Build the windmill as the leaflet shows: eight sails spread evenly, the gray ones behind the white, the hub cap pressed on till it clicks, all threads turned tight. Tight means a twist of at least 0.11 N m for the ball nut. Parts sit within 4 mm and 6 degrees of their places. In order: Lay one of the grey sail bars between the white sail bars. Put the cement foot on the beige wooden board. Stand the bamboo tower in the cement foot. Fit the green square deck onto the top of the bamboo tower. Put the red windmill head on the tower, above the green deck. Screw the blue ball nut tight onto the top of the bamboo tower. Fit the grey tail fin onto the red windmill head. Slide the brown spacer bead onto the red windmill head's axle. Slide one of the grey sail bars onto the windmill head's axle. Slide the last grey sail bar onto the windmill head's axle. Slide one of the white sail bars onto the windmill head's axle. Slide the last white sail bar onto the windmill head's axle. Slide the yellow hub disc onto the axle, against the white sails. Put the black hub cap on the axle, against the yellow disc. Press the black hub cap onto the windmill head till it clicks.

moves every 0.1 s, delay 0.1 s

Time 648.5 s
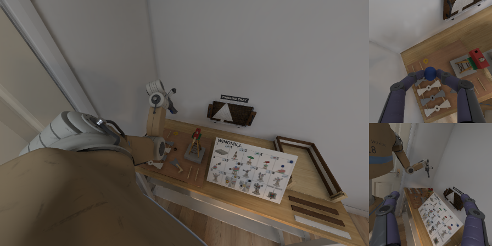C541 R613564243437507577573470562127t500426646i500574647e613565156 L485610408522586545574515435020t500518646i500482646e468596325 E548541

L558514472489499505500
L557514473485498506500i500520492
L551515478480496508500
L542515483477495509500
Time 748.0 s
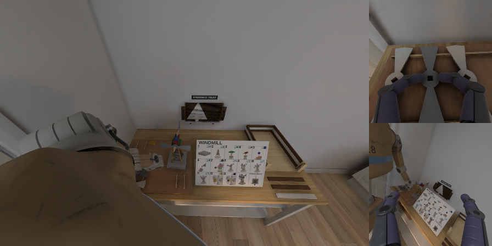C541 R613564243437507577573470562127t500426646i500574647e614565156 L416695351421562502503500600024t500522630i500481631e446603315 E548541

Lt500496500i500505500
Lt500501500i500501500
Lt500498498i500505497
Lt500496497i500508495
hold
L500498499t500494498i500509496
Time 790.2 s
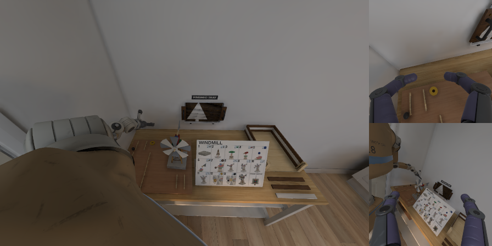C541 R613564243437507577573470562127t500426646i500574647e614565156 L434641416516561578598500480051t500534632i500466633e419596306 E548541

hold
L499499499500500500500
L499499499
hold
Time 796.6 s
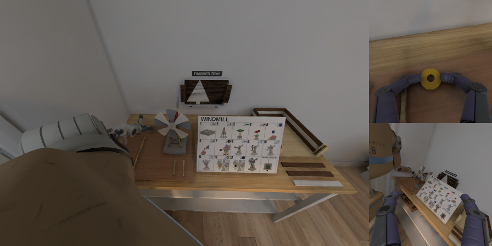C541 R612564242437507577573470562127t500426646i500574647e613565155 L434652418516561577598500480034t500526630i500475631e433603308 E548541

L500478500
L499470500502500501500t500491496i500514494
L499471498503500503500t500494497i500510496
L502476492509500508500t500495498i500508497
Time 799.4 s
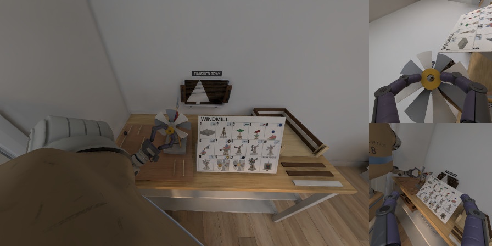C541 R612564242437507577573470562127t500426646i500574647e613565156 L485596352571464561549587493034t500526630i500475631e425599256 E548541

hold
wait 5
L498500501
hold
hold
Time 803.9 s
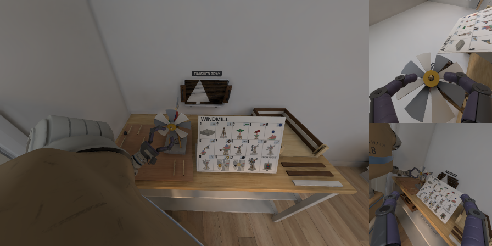C541 R612564242437507577573470562127t500426646i500574647e613565156 L483598348573464558549587493049t500533631i500467632e423597254 E548541

L495501489
hold
L499499500
hold
hold
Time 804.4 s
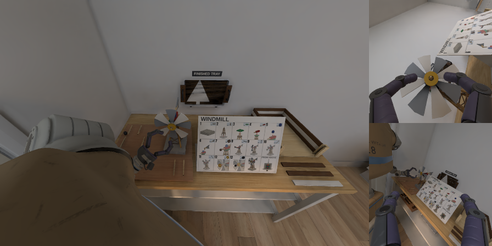C541 R613564242437507577573470562127t500426646i500574647e613565156 L482598345573464558549587493049t500533631i500467632e422595252 E548541

Lt500505505i500495505
Lt500514512i500482513
Lt500527515i500468514
Lt500533510i500466509
hold
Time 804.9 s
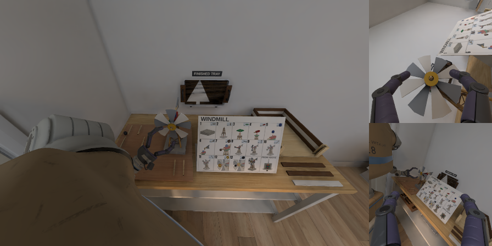C541 R613564242437507577573470562127t500426646i500574647e613565156 L482598345573464558549587493106t500560647i500437647e422595252 E548541

Lt500515499i500489500
hold
hold
L493501503495499498500t500495500i500506500
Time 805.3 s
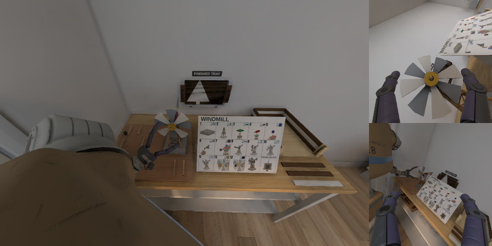C541 R613564242437507577573470562127t500426646i500574647e613565156 L482598345573464558549587493126t500574646i500426647e422595252 E548541

L485503507490498496500t500487500i500512500
L472507512484496494500t500488500i500511500
L461510517479494493500t500490500i500511500
L452512520476491491500t500494500i500511500
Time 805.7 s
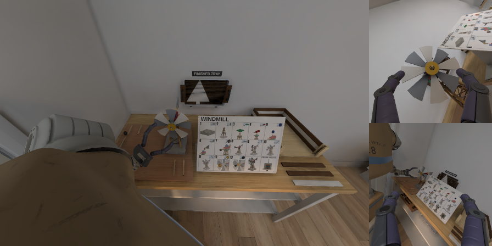C541 R613564242437507577573470562127t500426646i500574647e613565156 L472601350567472568556580478106t500561646i500439647e423594249 E548541

L448513523475489490500t500495500i500511500
L447514524476487489500t500495500i500511500
L448513524477486488500t500494500i500511500
L451512523478485487500t500493500i500511500
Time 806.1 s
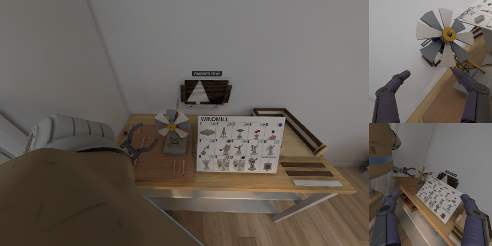C541 R613564242437507577573470562127t500426646i500574647e613565156 L451608360551489585572560464085t500554646i500452647e424593247 E548541

L454512524478484487500t500492500i500511500
L456512524479483487500t500492500i500511500
L460511523480482487500t500492500i500512500
L463510523481481487500t500492500i500511500
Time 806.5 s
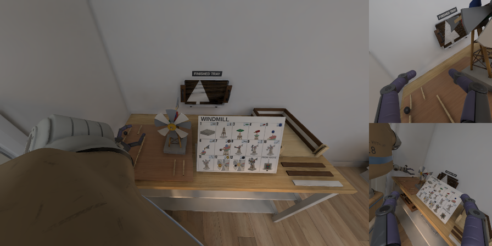C541 R613564243437507577573470562127t500426646i500574647e613565156 L432613370530509595589534468063t500544646i500465647e423595250 E548541

L466510523481480487500t500493500i500506500
L469509522483480487500t500489500i500504500
L471509521484479487500t500495500i500502499
L474509521484478487500t500494499i500511497
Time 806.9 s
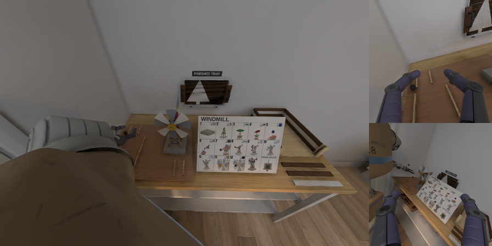C541 R613564242437507577573470562127t500426646i500574647e613565156 L419618379507529595599511490045t500533646i500472647e423598257 E548541

L477508520485477488500t500495500i500501500
L480508519486476489500t500494499i500506499
L482508519487475489500t500489498i500511497
L484508518488475489500t500499500i500497500
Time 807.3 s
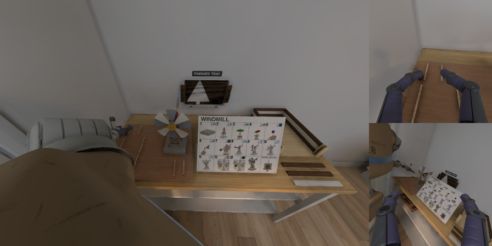C541 R613564242437507577573470562127t500426646i500574647e613565156 L410623387483549586597494523030t500526645i500479645e425603271 E548541

L486508517488475490500
L489507516489473491500e504503545
L492508515490473492500i500495501e486491546
L494509513490473493500e470479551
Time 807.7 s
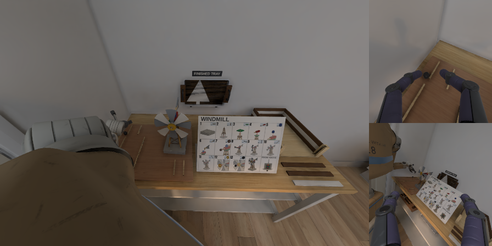C541 R612564242437507577573470562127t500426646i500574647e613565156 L405626393465562570584488553037t500528646i500474646e428606284 E548541

L495509512491472494500
L495508511492472496500
L496507510493471498500
L497507509493471499500
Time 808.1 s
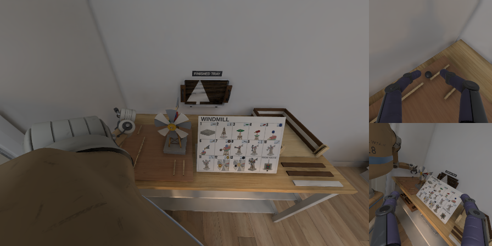C541 R612564242437507577573470562127t500426646i500574647e613565155 L403631398445573540551492586039t500528646i500473646e418594312 E548541

L498507507494472500500
L500507504495474500500
L500507502496478501500
L500510501497487501500e528494523
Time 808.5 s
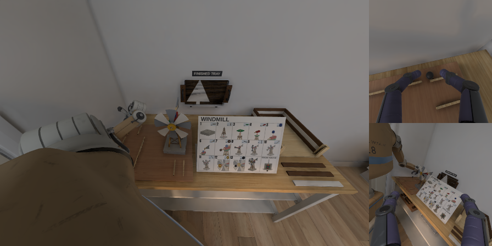C541 R612564242437507577573470562127t500426646i500574647e613565155 L402635400434574512516499599039t500528646i500473646e428587329 E548541

L499512500499494501500e524499513
L500509499
hold
L500500499
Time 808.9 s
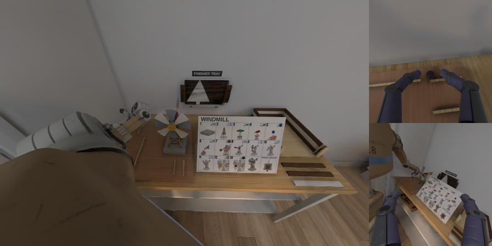C541 R612564242437507577573470562127t500426646i500574647e613565155 L402639400433574507510500599039t500528646i500473646e433587332 E548541

hold
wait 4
L500497498
hold
hold
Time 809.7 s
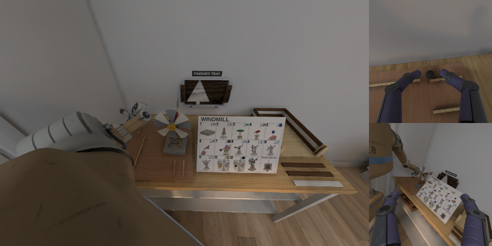C541 R612564242437507577573470562127t500426646i500574647e613565155 L402639400433574507511500599039t500528646i500473646e433587332 E548541

hold
L498506499500500499500
L496512499
L496516499
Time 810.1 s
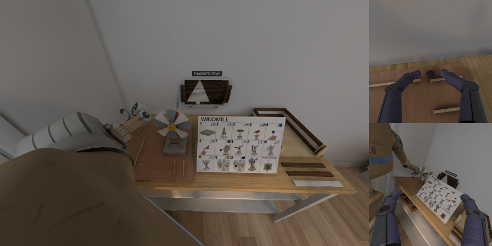C541 R612564242437507577573470562127t500426646i500574647e613565155 L402641400434574507511500599039t500528646i500473646e435587332 E548541

L497517499e515503503
L498515499e515502503
L499512498
L499506498
